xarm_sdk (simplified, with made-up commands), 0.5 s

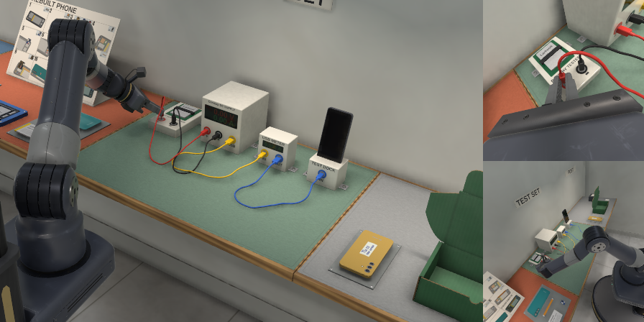R 711 105 64, 63 -51 -59, -63 -77 -1, 11. Base. Camera -783 -755 910, 80 31 -51, 39 -92 7
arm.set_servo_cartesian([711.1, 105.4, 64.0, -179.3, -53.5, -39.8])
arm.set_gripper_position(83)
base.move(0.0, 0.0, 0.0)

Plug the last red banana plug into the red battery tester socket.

arm.set_servo_cartesian([710.5, 105.4, 42.8, -179.4, -53.4, -39.7])
arm.set_gripper_position(0)
base.move(0.2, 0.0, 0.0)
